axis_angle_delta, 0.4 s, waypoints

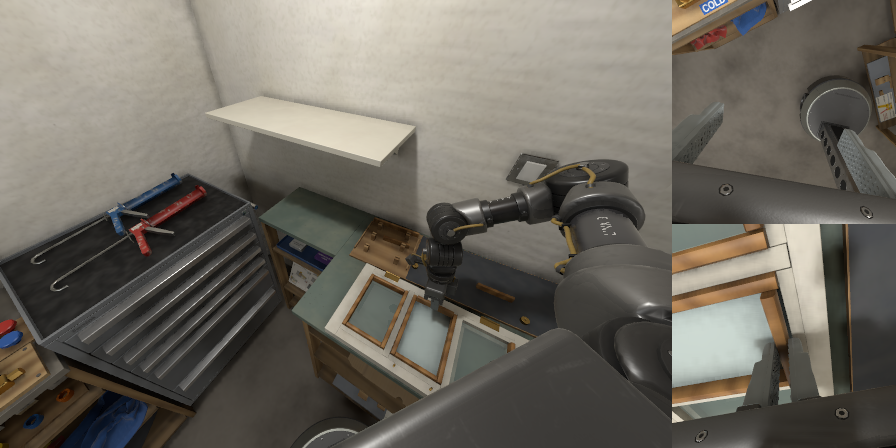R 328 -424 53, -19 -10 -98, 60 -80 -3, 11. L 374 510 357, 0 0 -100, 0 -100 0, 110. Base. Head -21 43. Camera 127 -29 682, 68 -26 -68, -36 -93 0

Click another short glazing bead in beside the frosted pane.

right position: 0.0 -0.3 -2.0; rotation: 0.53 -0.85 0.05 0.8; gripper: 0.0
left position: 0.0 0.0 0.0
base: 0.0 0.0 0.0
